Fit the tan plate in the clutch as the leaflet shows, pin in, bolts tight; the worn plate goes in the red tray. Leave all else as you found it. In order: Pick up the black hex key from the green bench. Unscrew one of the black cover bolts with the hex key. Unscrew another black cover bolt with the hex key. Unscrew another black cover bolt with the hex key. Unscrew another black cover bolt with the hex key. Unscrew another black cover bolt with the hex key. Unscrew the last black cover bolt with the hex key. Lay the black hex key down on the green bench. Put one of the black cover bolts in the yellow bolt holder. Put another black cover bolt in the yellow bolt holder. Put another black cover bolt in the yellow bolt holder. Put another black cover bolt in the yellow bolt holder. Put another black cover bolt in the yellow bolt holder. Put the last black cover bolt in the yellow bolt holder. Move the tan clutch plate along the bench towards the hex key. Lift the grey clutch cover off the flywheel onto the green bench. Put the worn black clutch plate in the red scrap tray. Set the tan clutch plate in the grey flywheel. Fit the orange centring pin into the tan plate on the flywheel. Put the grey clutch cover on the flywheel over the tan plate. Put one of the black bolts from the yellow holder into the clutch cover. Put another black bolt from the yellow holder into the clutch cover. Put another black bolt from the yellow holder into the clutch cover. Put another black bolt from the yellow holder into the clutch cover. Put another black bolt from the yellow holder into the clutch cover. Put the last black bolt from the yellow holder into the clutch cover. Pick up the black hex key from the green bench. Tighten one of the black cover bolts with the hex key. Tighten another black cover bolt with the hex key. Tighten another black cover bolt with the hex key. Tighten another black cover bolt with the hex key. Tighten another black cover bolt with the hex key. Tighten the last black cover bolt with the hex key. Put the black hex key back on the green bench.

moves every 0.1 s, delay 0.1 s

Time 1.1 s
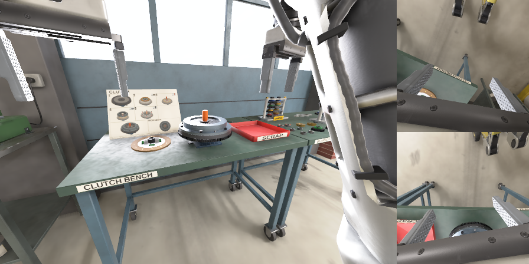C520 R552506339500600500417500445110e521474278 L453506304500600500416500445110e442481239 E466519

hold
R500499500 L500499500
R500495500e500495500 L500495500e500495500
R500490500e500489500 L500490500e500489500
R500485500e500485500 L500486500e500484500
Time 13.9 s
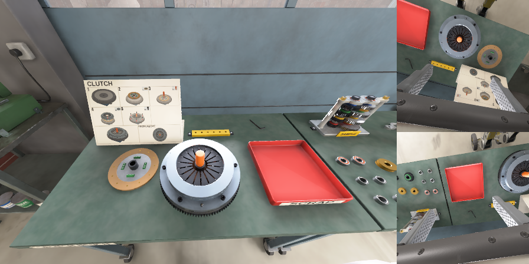C545 R603496298500600499400500496110e545464262 L500496319500600500400500496110e457471269 E497544

hold
hold
hold
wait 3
B500500498
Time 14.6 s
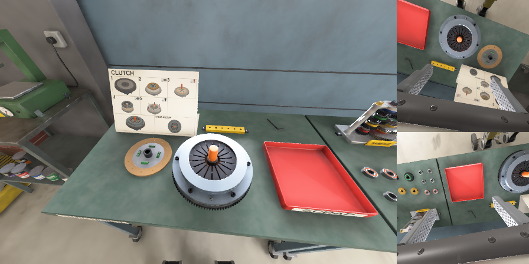C545 R606495293500600499400500501110e547463260 L505496319500600500400500501110e459471271 E500545

B500500493
B500500486
B500500480
B500500473
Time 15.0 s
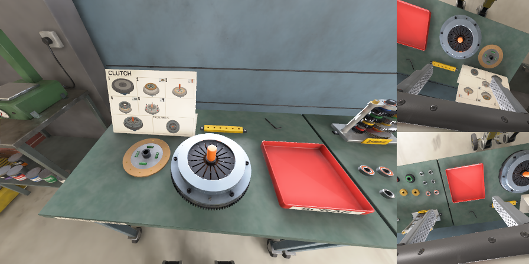C545 R606495293500600499400500501110e547463259 L505496319500600500400500501110e460471271 E500545

B500500467
R501500499 L501500500 B500500461
B500500456
B500500451
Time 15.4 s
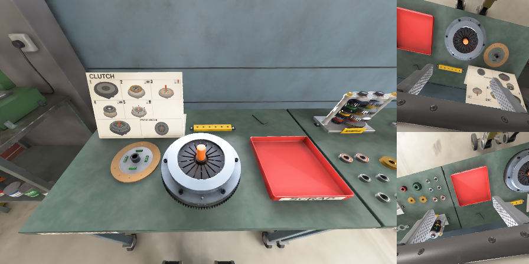C545 R607495293500600499400500501110e548463259 L505496319500600500400500501110e460471272 E500545

B500500446
B500500440
B500500436
B500500432
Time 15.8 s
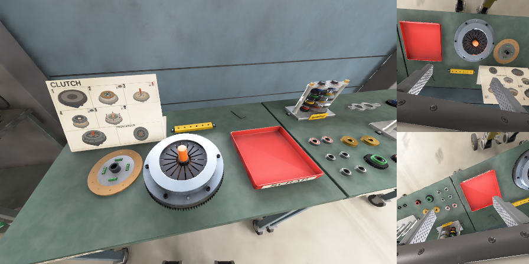C545 R607495293500600500400500501110e547463259 L505496319500600500400500501110e460471271 E500545

R500500499 B500500428
L501500500 B500500425
B500500423
B500500421
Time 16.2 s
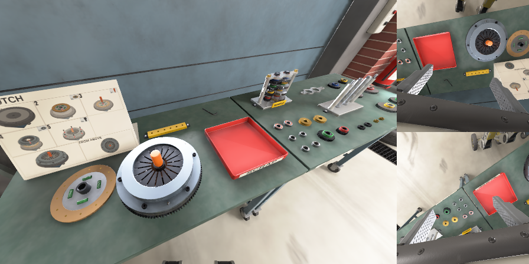C545 R607495292500600500400500501110e548463258 L505496319500600500400500501110e461471272 E500545

B500500419
B500500417
B500500416
B500500416
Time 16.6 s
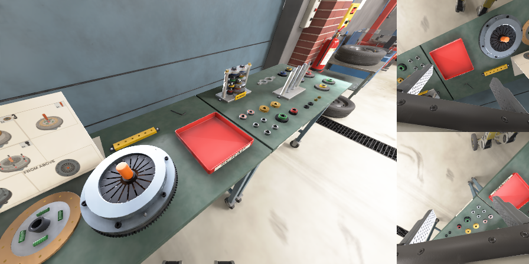C545 R607495292500600500400500501110e548463258 L505496319500600500400500501110e462471272 E500545

B500500416
B500500417
B500500419
B500500420
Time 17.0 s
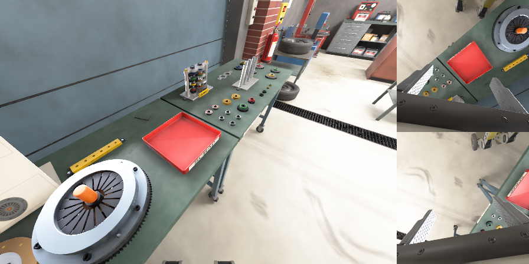C545 R607495292500600500400500501110e548463258 L505496319500600500400500501110e461471272 E500545

B500500422
B500500425
B500500429
B500500432
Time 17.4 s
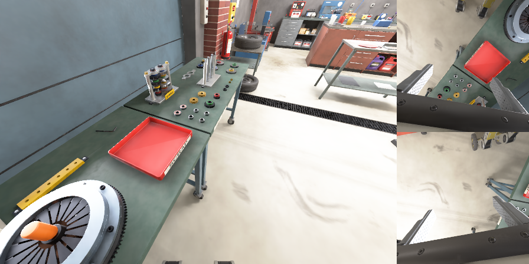C545 R607495292500600500400500501110e548463258 L505496319500600500400500501110e461471272 E500545

B500500436
B500500440
B500500445
L499500500 B500500450
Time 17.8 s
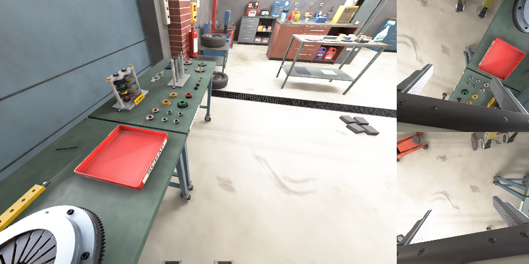C545 R607495292500600500400500501110e547463259 L505496319500600500400500501110e460471271 E500545

B500500456
R500500501 B500500461
B500500467
B500500473
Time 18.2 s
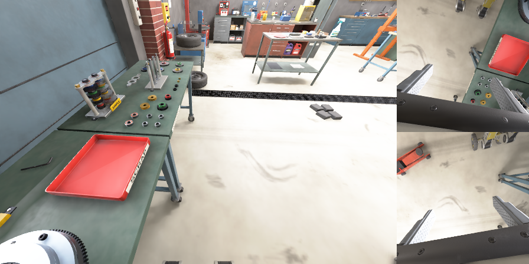C545 R607495293500600500400500501110e547463259 L505496319500600500400500501110e460471272 E500545

R499500500 L499500500 B500500479
B500500486
R499500501 B500500493
B503500498
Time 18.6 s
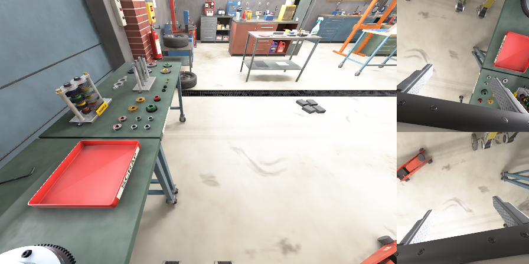C545 R607495293500600500400500501110e547463260 L505496319500600500400500501110e459471271 E500545

B514500500
B529500499
B543500499
B552500499
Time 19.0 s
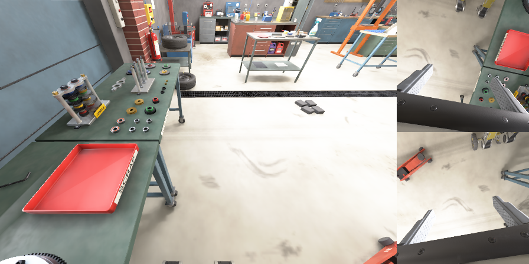C545 R606495293500600500400500501110e547464263 L505495319500600501400500501110e459471275 E500545

B554500499
B549500499
B539500499
B525500499
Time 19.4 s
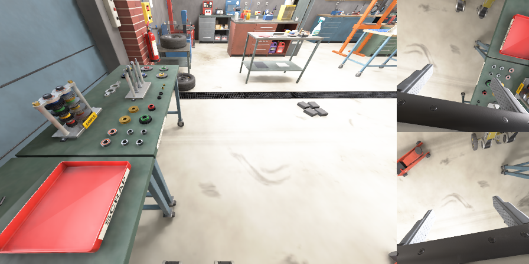C546 R606495293500600499400500501110e547463261 L505496319500600500400500501110e459471272 E500545

R500499497 B509500501
B499500512
B497500529
L498499499 B499500546
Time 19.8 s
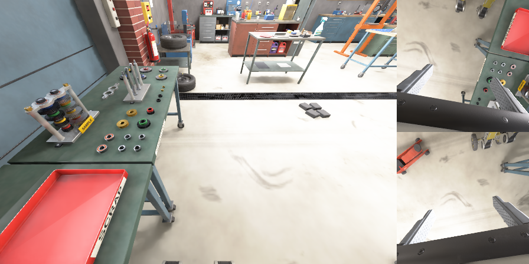C545 R606495293500600500400500501110e546464261 L505496319500600500400500501110e458471271 E500545

R498500504 L497501503 B501500556
B501500559
B500500555
B500500544
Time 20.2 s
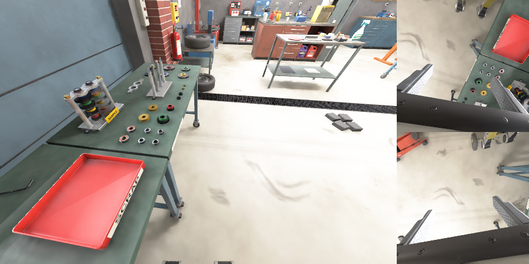C545 R606495293500600499400500501110e546464260 L504496319500600500400500501110e458470270 E500545

B500500526
R501501500 L502500500
R502501499
hold
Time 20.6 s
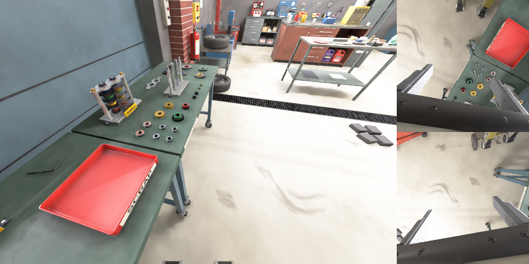C545 R606495293500600499400500501110e547464260 L505496318500600500400500501110e459471271 E500545

hold
hold
hold
hold
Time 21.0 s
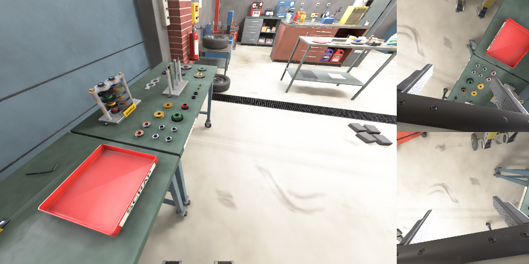C545 R606495293500600499400500501110e547464260 L505496318500600500400500501110e459471271 E500545

hold
R501501500
R503502499499501500500
R505503497498502499500
R507504496497503499500
R509505495497503498500e501505510
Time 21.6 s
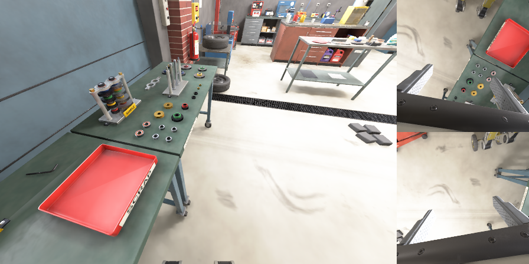C545 R608496292501600498400501503110e547464261 L505496318500600500400500501110e459471271 E500545

R511506494496504498500e501507514
R512507492495505498500e502507514
R514508490494506497500e503507514
R515508488493507496500e503509516
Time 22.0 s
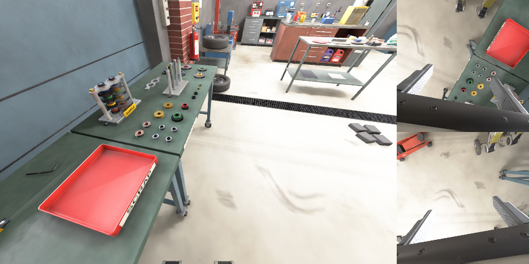C545 R613499289503600491401504509110e548467267 L505496318500600500400500501110e459471271 E500545

R516507487492507496500e504511518
R516507485491507495500e504512519
R517506482490508494500e504514520
R516504480490509494500e505516521
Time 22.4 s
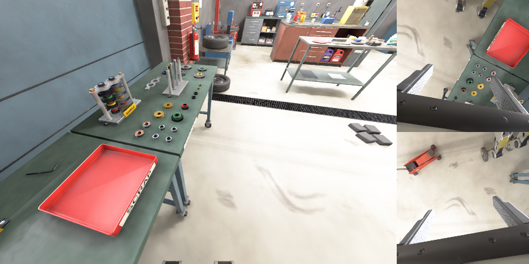C545 R619502284508598480402511518110e550471273 L505496318500600500400500501110e459471271 E500545

R515501479489509493500e505518522
R514499478487509492500e504521523
R512496477486509491500e505523524
R509492477486509490500e505526523
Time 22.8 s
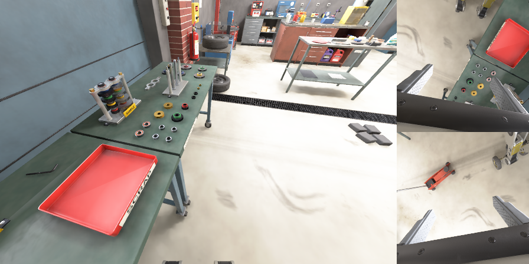C545 R626502274514591462407526528110e552478282 L505496318500600500400500501110e459471271 E500545

R506488478485509489500e505528523
R503484480484509488500e505531522
R499480482483509487500e506533521
R494477485482509486500e506536520
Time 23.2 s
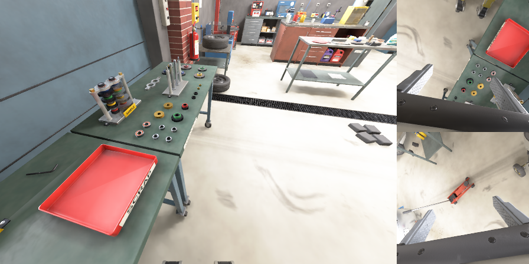C545 R629497265521577440418547532110e554491292 L505496318500600500400500501110e459471271 E500545

R489474489481509485500e505539519
R483471495480508485500e506542517
R478470502479507484500e506544514
R472470508478506483500e504546511
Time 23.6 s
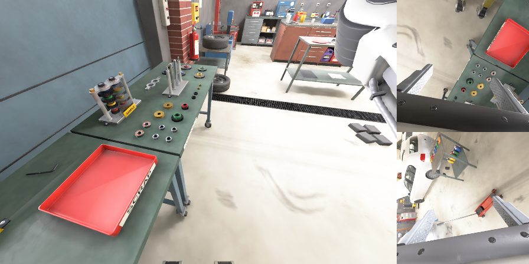C545 R622484260527547416437575522110e558512302 L505496318500600500400500501110e459471271 E500545

R466471514477506483500e505548508
R458472518475507483500e509547506
R449473520473511485500e513550501
R435474518470519488500e522547497
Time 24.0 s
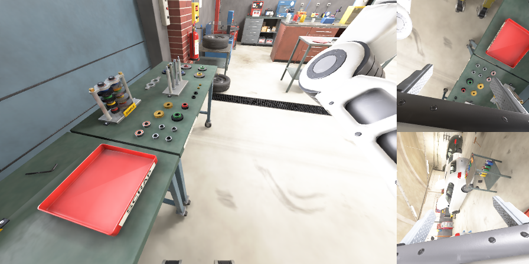C545 R609473266526513404458591500110e559528304 L505495318500600500400500501110e459471271 E500545

R420476515470533493500e533545491
R414482514477546499500e541533487
R418491518488553503500e544520485
R427500525498556504500e545511483
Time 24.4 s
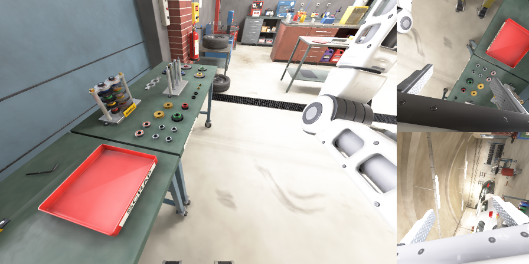C545 R571463275473468409459589481110e577548299 L505496318500600500400500501110e459471271 E500545

R438509535506557503500e544506481
R449516544514556501500e542503479
R461523552520555497500e541500477
R474528559525553493500e539498475
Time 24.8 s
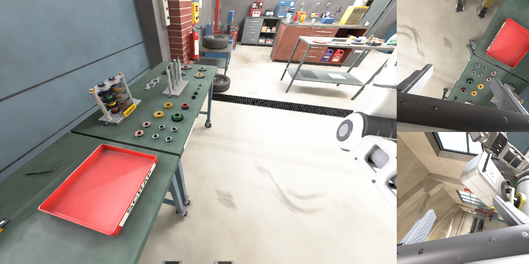C545 R546468292414475455460587529110e594550291 L505496318500600500400500501110e459471271 E500545

R487533562528550487500e538494473
R499537562531546480500e535493472
R507541558532541473500e533488471
R508544548527533467500e529480474
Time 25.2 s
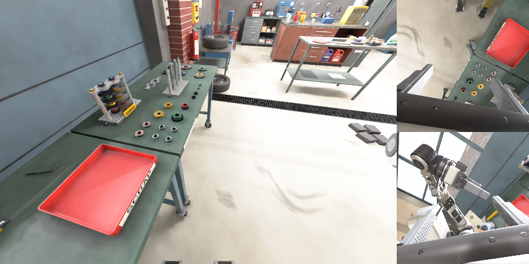C545 R541485319402504519517565574110e609547279 L505496318500600500400500501110e459470271 E500545

R500543529515521467500e521478481
R489538509502509473500e512476490
R482534495492503480500e505475497
R480533488486501484500e501478502 Le500501500
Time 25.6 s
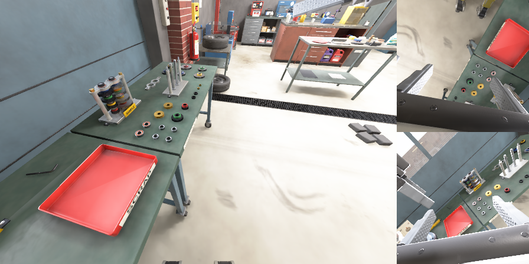C545 R539504329420540544558536573110e615537274 L505496318500600500400500501110e459470271 E500545

R482532484484501486500e499478504
R485531482484502486500e497478503
R490530482484503486500e498480502
R495530483485504486500e498481501
